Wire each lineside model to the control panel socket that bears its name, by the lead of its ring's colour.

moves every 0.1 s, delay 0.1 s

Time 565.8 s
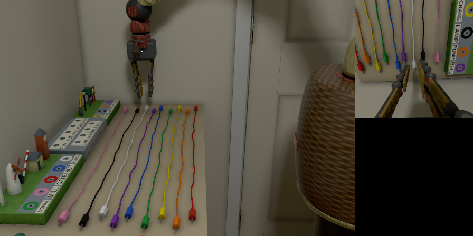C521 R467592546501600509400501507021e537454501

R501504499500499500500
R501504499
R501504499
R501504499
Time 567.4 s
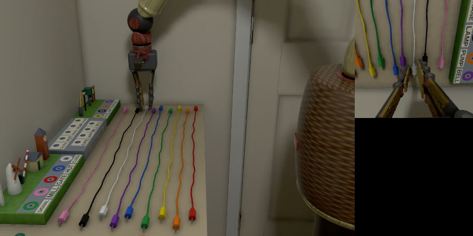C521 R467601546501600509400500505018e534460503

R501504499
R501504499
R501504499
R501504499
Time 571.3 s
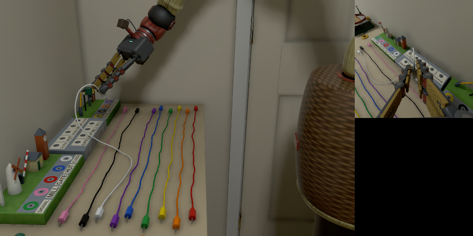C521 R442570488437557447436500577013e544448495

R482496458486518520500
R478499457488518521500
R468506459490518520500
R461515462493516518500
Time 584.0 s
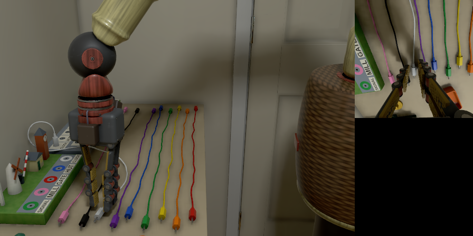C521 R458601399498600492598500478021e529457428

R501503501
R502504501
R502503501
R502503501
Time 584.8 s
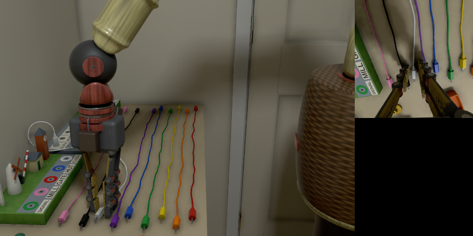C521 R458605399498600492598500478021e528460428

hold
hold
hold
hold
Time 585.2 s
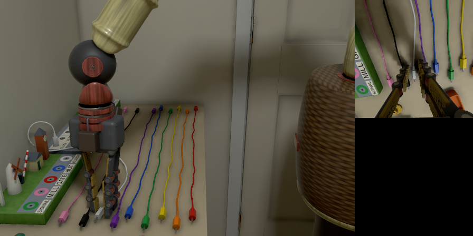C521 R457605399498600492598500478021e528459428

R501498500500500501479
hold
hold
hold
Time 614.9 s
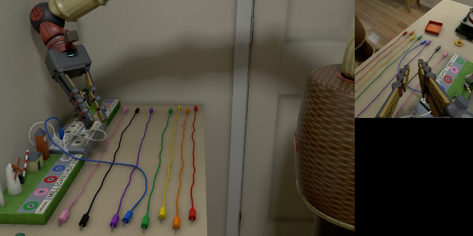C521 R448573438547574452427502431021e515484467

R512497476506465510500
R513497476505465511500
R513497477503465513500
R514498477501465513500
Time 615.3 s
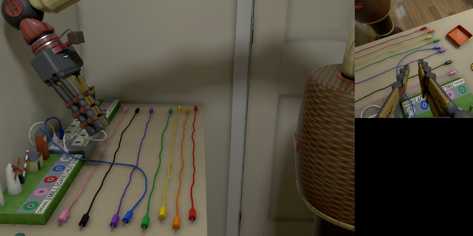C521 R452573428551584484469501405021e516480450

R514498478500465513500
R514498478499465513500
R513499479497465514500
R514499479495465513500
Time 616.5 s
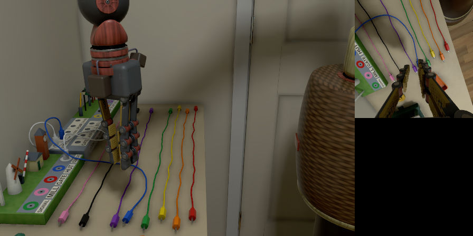C521 R470580399502600497592497460021e548450431

R508543493495489501500
R504534498
R502518500
R502506501
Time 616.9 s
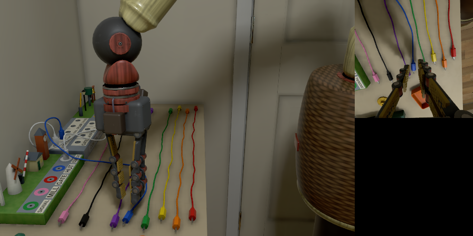C521 R472596396502600492596496473021e545457430

hold
hold
hold
hold
hold
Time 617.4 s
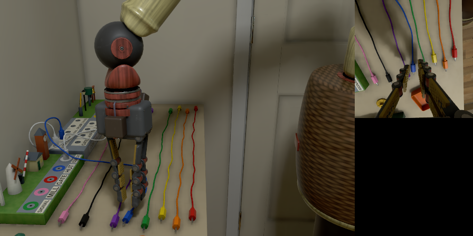C521 R472597396501600492596496473021e545458430

R501498502
hold
hold
hold
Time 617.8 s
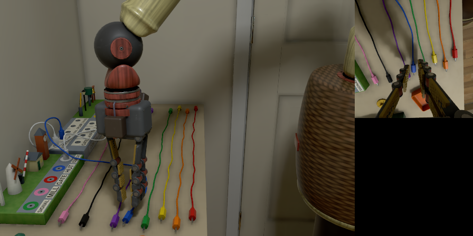C521 R472597396501600492596496473021e545458430

R502499501500499501500
R502500501500497503500
R502501500500497504500
R501502500
R501503500
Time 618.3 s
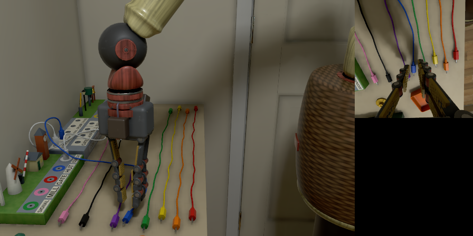C521 R472597396499600492597499476021e546457430

R500504501
R501504501
R501504501
R502503500
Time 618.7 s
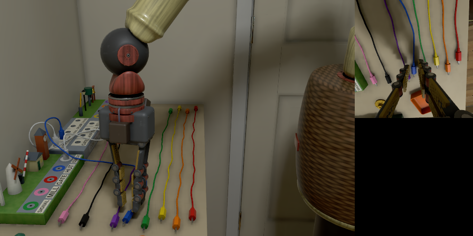C521 R472600396498600492597500476021e545459430

R501503500
R501504501
R501504501
R502504501
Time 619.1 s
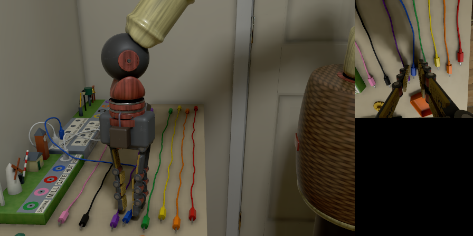C521 R472602396498600492597500476021e544460429

R501504501
R501504501
R501504501
R501504500
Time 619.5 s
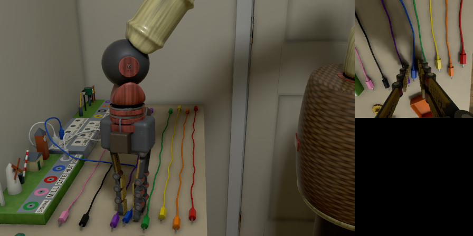C521 R472604396498600492597500476021e544462429

R501498501
hold
hold
hold
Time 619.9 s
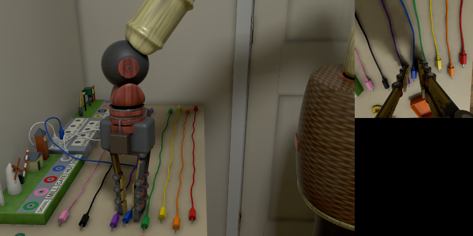C521 R472605396498600492597500476021e543462429

hold
hold
R502498500499499500479
hold
hold
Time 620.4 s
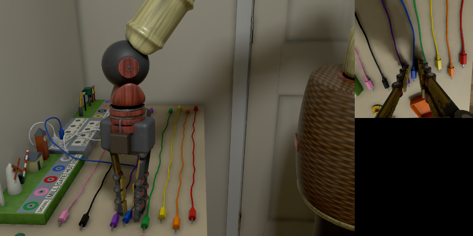C521 R472605396498600491597500477021e544462429

hold
hold
hold
R501498501
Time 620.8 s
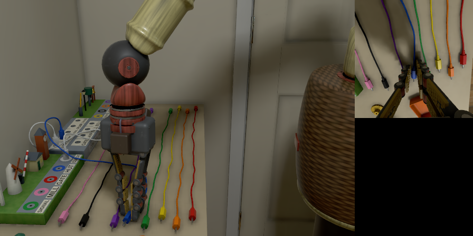C521 R472605396498600491597500477013e544462429

hold
R501495502
R502484504
R502470510502499500500
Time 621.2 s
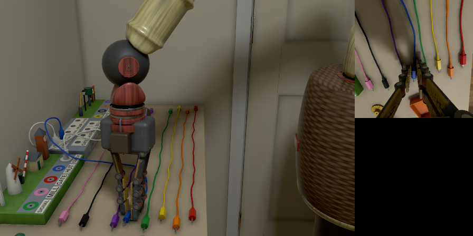C521 R472604397498600491597500477013e544461429

R499458522506494499500
R495455532512488498500
R492463534517483498500
R492475531520480498500
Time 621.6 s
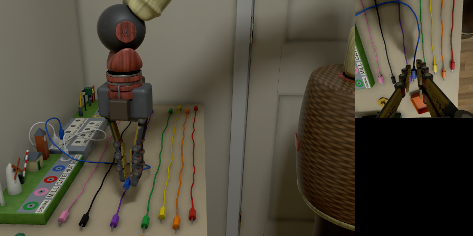C521 R471588406499600501599501488013e547453432

R493483527521479499500
R493484525521479502500
R495486524521479504500
R495486525521479505500
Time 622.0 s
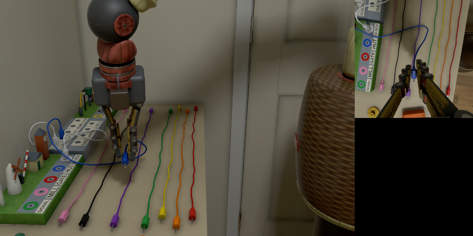C521 R468582416495596528599500517013e548451429

R495487524520479506500
R493487524519479507500
R490487522519479509500
R488487521518479510500
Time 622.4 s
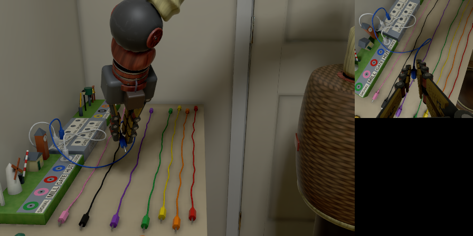C521 R465577426476584548590500544013e553449427

R485487517517478512500
R482487513516478513500
R479489505516479514500
R477491499514479515500
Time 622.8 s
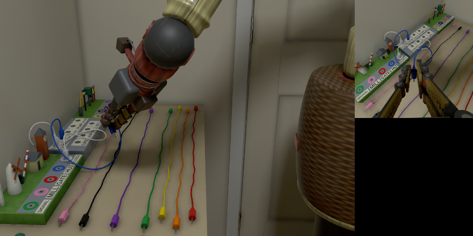C521 R458572433448566555573500568013e558450428

R476494494513478516500
R476495493512478517500
R476498494510478518500
R473501495509478519500
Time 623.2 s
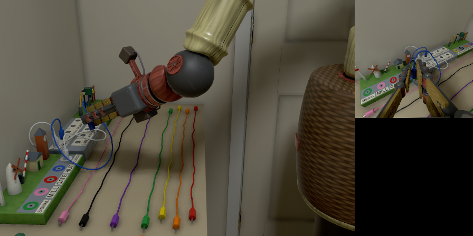C521 R448570430422542546550500586013e561458428

R467508500507478519500
R464518503506479518500e470549513
R470533505503484514500
R479543504502489509500
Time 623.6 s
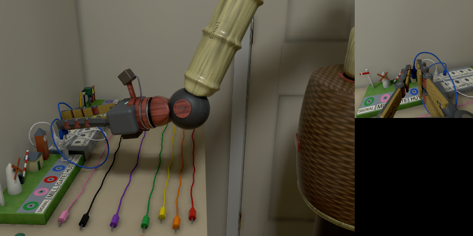C521 R434575431404517524525500597013e555473433

R489537503501495505500
R496527502500498502500e480528499
R500513501
hold
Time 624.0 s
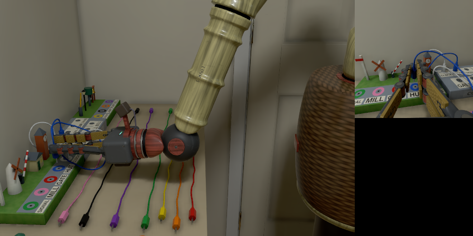C521 R429589431402510518518500598013e546490435

hold
hold
hold
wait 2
R502498501
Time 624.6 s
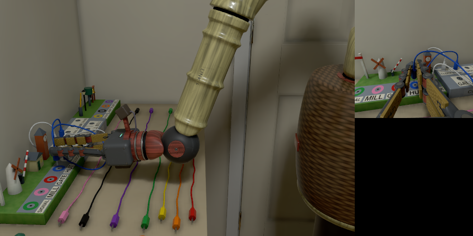C521 R429590432402511518518500598013e545491434

R502499502
R502501502
R502503501
R502504500
R502504500
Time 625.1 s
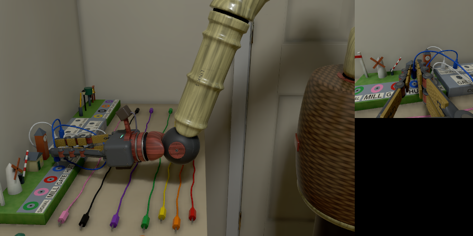C521 R429591432402511518518500598013e544491434

R501504501
R501504501
R502505501
R502506500
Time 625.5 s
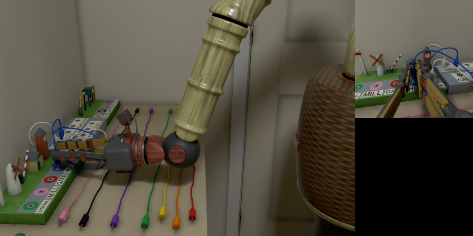C521 R429593432402510518518500598013e544494434

R503506500
R504506500
R504506501
R505508501
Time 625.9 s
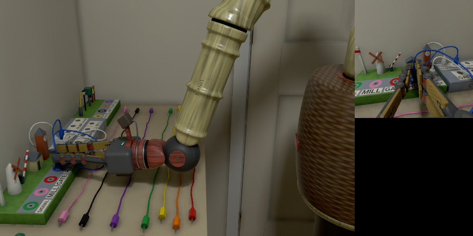C521 R429595432402509518518500598013e543495434

R505509501
R506511501
R507512501
R506510502
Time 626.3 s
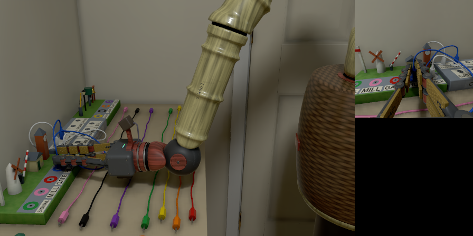C521 R430596432402508518518501598013e543497434

R506512502
R507514502
R508516502
R508517502
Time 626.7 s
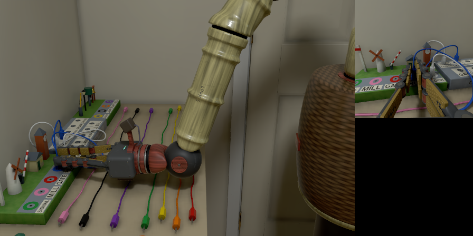C521 R430596432402507518518501598011e543498434

R500498501500500500500
hold
hold
hold
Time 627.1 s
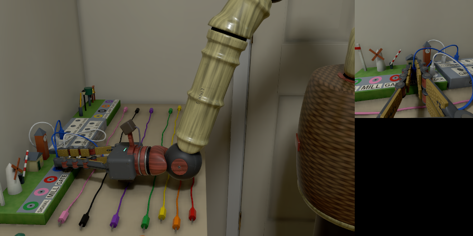C521 R430597432402507518518500598011e543499433

hold
hold
R500496501500500500510
hold
hold
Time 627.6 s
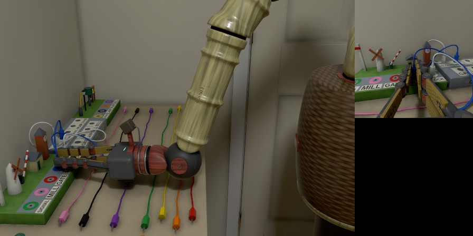C521 R430597432402507518518500598011e543498433

hold
R501497501499500501500
R502500500
R506498499
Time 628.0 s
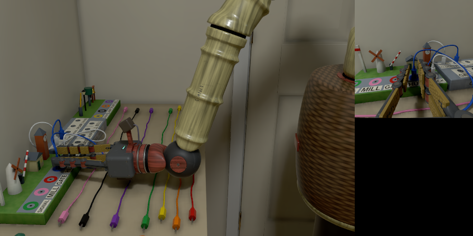C521 R430596432402507518518501598021e543498434

R517492497
R530482496500501500500
R538464498500504499500
R540453505499511497500
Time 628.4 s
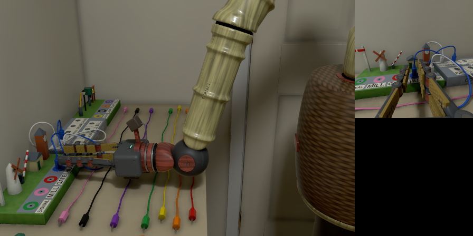C521 R435594431402507519519501598021e546494432

R538457521498522494500
R534472533497530491500
R527485536495535489500
R521490532493536490500
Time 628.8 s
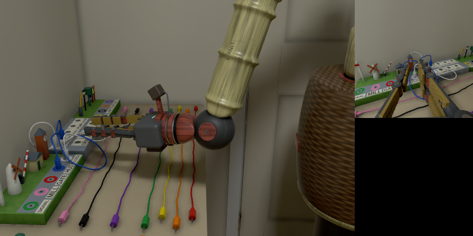C521 R451579437411516542543501590021e555475428

R517493528491537491500
R515494525491537492500
R514494525490537493500
R513495525489536494500
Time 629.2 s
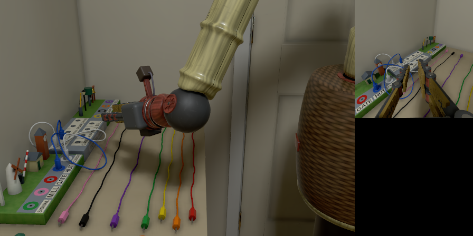C521 R458576449444532576581502559021e551468424

R512495526488536495500
R512496527487536497500
R512497528487536499500
R513497528487536500500
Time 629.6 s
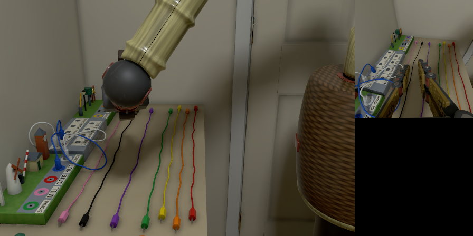C521 R463575459488549587599501513021e541468427

R513496529487536501500
R513496530488536503500
R514497530489536505500
R515498530489535506500
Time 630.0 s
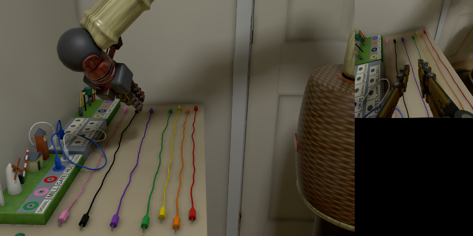C521 R467574470528563572593501464021e532469439

R516497530490535508500
R516497531491535509500
R516497531492535510500
R517498530493535510500
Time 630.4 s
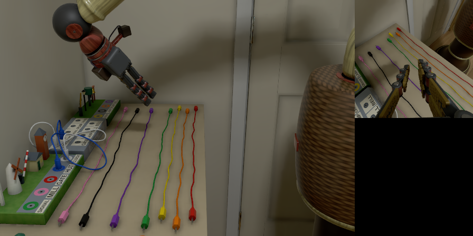C521 R473574482549576542564501423021e529467455

R518499530495535510500
R519499529496535511500
R519499529498535512500
R519498529500535512500
